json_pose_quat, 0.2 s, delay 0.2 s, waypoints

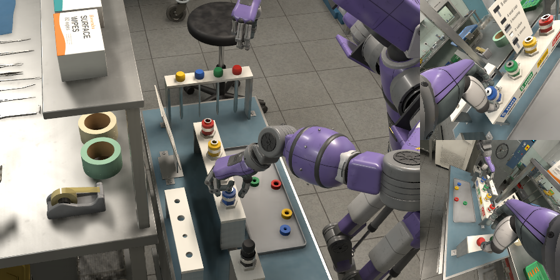R 375 -288 274, 1 -1 -100, 56 83 0, 40, tips 15 19 124, 24 74 125, 6 74 126, -9 41 66. L 518 149 152, 0 1 -100, -91 41 0, 39, tips 15 -20 124, 24 -74 126, 6 -74 126, -10 -41 66. Base. Camera 773 1155 1268, -15 -72 -68, -98 19 1
{"right": {"position": [0.375, -0.288, 0.274], "rotation": [0.003, 0.293, 0.956, -0.002], "gripper": 0.040, "thumb": [0.015, 0.019, 0.124], "index": [0.024, 0.074, 0.125], "middle": [0.006, 0.074, 0.126], "ring": [-0.009, 0.041, 0.066]}, "left": {"position": [0.518, 0.149, 0.152], "rotation": [0.002, -0.543, 0.840, 0.003], "gripper": 0.039, "thumb": [0.015, -0.020, 0.124], "index": [0.024, -0.074, 0.126], "middle": [0.006, -0.074, 0.126], "ring": [-0.010, -0.041, 0.066]}, "base": [0.000, 0.000, 0.000]}

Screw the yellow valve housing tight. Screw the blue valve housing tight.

{"left": {"position": [0.520, 0.149, 0.153], "rotation": [0.001, -0.249, 0.969, 0.001], "gripper": 0.040, "index": [0.024, -0.075, 0.126], "middle": [0.006, -0.075, 0.126], "ring": [-0.010, -0.041, 0.065]}}
